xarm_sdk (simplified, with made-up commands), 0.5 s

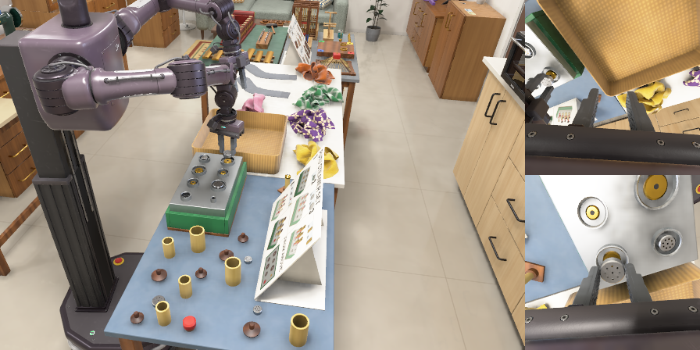R 447 100 155, 0 0 -100, -91 40 0, 34. L 483 308 306, 20 -17 -96, 66 76 0, 36. Base. Camera 537 -1143 937, 2 81 -58, 100 -1 3
right.set_servo_cartesian([446.6, 100.3, 155.1, -180.0, 0.1, -113.9])
right.set_gripper_position(260)
left.set_servo_cartesian([483.0, 307.7, 306.1, -180.0, 15.3, 139.1])
left.set_gripper_position(279)
base.move(0.0, 0.0, 0.0)

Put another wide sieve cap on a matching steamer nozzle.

right.set_servo_cartesian([446.8, 98.6, 152.0, -180.0, 0.2, -113.9])
right.set_gripper_position(241)
left.set_servo_cartesian([482.9, 307.5, 306.2, -180.0, 15.3, 139.1])
